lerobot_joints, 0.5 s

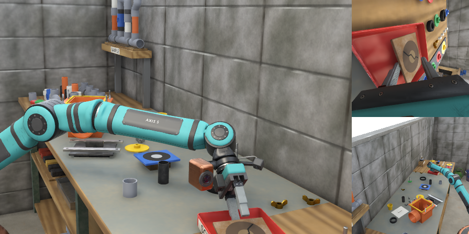R joints 23 49 45 -45 63 162, 1040 -566 54, 11 -74 -66, 10 -66 75, 56. Camera 780 -1530 547, 9 97 -24, 100 -9 2
{"j1.pos": 22.8, "j2.pos": 49.5, "j3.pos": 45.4, "j4.pos": -45.4, "j5.pos": 63.3, "j6.pos": 161.9, "grip.pos": 51}

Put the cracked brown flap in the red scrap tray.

{"j1.pos": 22.2, "j2.pos": 48.3, "j3.pos": 46.8, "j4.pos": -45.6, "j5.pos": 63.6, "j6.pos": 162.6, "grip.pos": 51}
